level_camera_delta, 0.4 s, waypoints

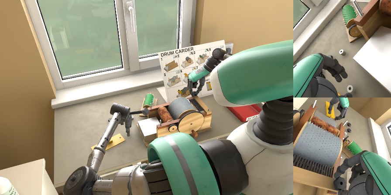R 212 669 932, 1 100 0, -100 1 -6, 5, tips 3 32 124, 27 61 126, 7 44 71, -9 40 63, -22 39 57. L -128 759 785, -2 100 -1, 5 -1 -100, 30, tips 15 -25 124, 23 -69 125, 6 -69 125, -10 -40 66, -21 -39 60. Base. Camera 1655, -3 59 80, 100 5 0

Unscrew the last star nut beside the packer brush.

R499501501500500500501t494499500i505502500m500500500r500500499l500500500 L500500500500500500499t500500500i500500500m500500500r500500500l500500500 B500500500
